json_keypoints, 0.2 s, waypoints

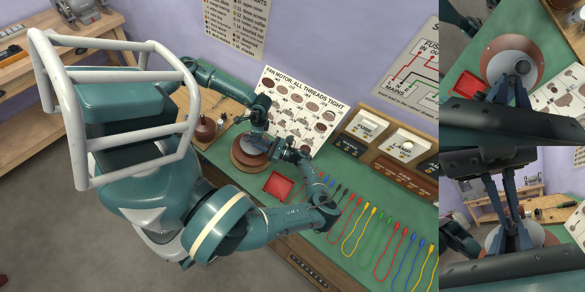R 454 -54 132, -23 97 -7, 97 23 -1, 25. L 452 -44 159, -1 0 -100, 84 54 0, 14. Base. Camera -10 -288 928, 36 37 -85, 67 -74 -3
{"right": {"points": [482.6, -170.8, 140.1, 432.6, -59.7, 132.1, 476.4, -49.1, 131.8]}, "left": {"points": [452.6, -44.0, 278.9, 466.2, -34.6, 158.9, 437.5, -53.1, 159.0]}, "base": [0.0, 0.0, 0.000]}

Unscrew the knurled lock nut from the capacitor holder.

{"right": {"points": [498.1, -166.0, 139.0, 439.3, -60.2, 131.1, 472.5, -47.7, 130.9]}, "left": {"points": [452.7, -43.8, 278.9, 460.5, -37.8, 158.9, 443.7, -48.6, 159.0]}}
